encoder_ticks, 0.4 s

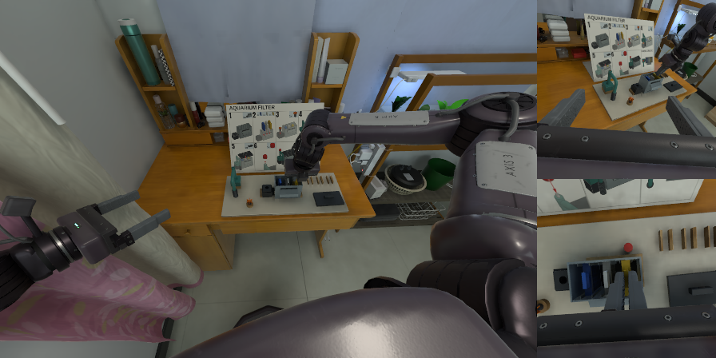R joints 107 55 -118 108 -66 -15 -23, 530 -283 109, 34 -10 -93, -28 -96 0, 5. L joints -23 55 32 142 -50 7 -101, 422 151 290, 58 -76 -30, -76 -63 14, 110. Torso joints 671. Base. Camera 129 -26 620, 63 -22 -74, -33 -94 0
3265,2677,705,3274,1302,1883,1781,5,1789,2670,2412,3669,1484,2129,901,110,671,0,0,2048

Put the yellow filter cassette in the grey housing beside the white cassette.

3242,2673,699,3265,1326,1866,1774,6,1790,2670,2411,3669,1485,2129,900,110,671,0,0,2048
